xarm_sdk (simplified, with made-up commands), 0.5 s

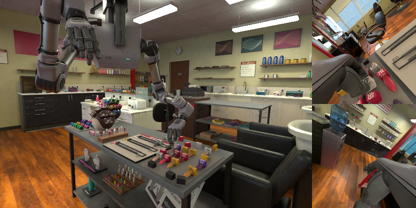R 541 -209 504, 6 12 -99, 100 3 7, 96, tips 15 -12 123, 26 105 124, 5 106 125, -16 106 122, -40 102 103. L 324 245 92, 10 -10 -99, -35 93 -13, 11, tips 14 -33 125, 21 -58 126, 5 -59 125, -12 -41 58, -27 -38 53. Base. Camera 1115 -271 431, -88 45 -13, 45 89 1
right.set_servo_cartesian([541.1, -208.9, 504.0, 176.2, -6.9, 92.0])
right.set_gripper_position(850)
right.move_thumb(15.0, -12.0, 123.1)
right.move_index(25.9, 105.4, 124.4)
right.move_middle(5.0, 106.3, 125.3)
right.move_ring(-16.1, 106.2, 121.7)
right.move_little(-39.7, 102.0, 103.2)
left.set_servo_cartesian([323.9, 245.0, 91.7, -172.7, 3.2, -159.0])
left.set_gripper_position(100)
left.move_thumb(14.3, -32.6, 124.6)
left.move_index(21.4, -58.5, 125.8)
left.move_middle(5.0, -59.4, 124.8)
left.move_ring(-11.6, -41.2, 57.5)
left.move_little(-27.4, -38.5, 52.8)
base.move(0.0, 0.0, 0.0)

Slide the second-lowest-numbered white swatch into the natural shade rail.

right.set_servo_cartesian([541.0, -208.9, 503.8, 176.1, -6.8, 92.0])
left.set_servo_cartesian([206.1, 266.3, 80.3, -166.1, 5.2, -160.1])
left.set_gripper_position(0)
left.move_thumb(17.5, -54.5, 117.0)
left.move_index(20.4, -45.6, 120.9)
left.move_middle(5.0, -50.6, 120.7)
left.move_ring(-11.5, -41.7, 56.7)
left.move_little(-27.3, -39.3, 51.1)
base.move(-0.2, 0.1, 0.0)
